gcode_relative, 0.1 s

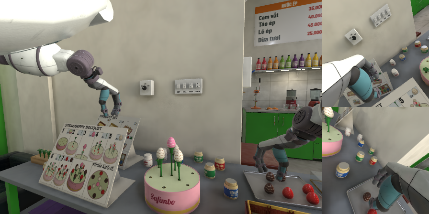R 743 -471 94, 2 0 -100, 79 62 1, 44, tips 21 25 153, 33 90 154, 9 90 155. L 628 206 326, 5 2 -100, -99 11 -5, 31, tips 21 -32 153, 33 -84 155, 9 -84 155. Base. Camera 34 -296 417, 92 37 -9, 37 -93 -2

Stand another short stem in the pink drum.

T1 G91 G1 X0.0 Y0.0 Z0.0 A0.0 B0.0 C0.0 S44.1
T2 G91 G1 X-0.9 Y26.8 Z1.0 A-0.1 B0.1 C0.3 S31.2
